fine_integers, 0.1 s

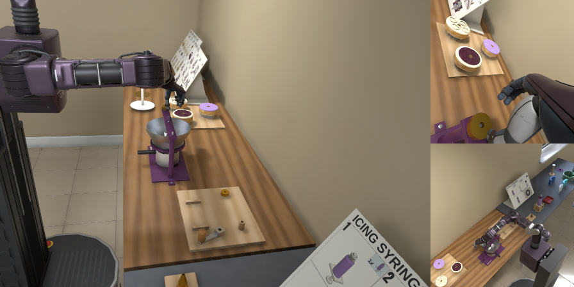R 492 167 200, 1 0 -100, 79 62 0, 47, tips 11 11 103, 20 70 105, 5 71 105, -8 34 55, -18 33 49. Base. Camera 364 -1036 707, 22 85 -48, 97 -20 10
49199,16715,20036,13671,28193,8,4688,1107,1107,10339,1985,7015,10513,505,7095,10529,-818,3429,5492,-1823,3336,4939,0,0,0

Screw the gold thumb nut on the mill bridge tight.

47640,17744,19998,13774,28210,17,5197,2566,658,10311,1998,6973,10515,501,7055,10521,-818,3429,5501,-1806,3337,4906,-11,-22,-1
